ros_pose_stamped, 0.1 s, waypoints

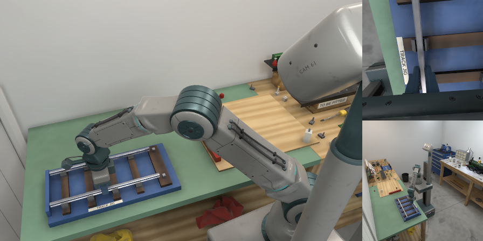R 424 463 57, 1 1 -100, 100 -6 1, 10. Camera -251 472 846, 72 -30 -63, -40 -92 -1
pose: {position: {x: 0.4235, y: 0.4634, z: 0.0571}, orientation: {x: -0.730, y: -0.684, z: -0.007, w: 0.000}}
gripper: {position: 0.0096}

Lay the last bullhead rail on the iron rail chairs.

pose: {position: {x: 0.4237, y: 0.4635, z: 0.0559}, orientation: {x: -0.729, y: -0.684, z: -0.010, w: 0.003}}
gripper: {position: 0.0197}
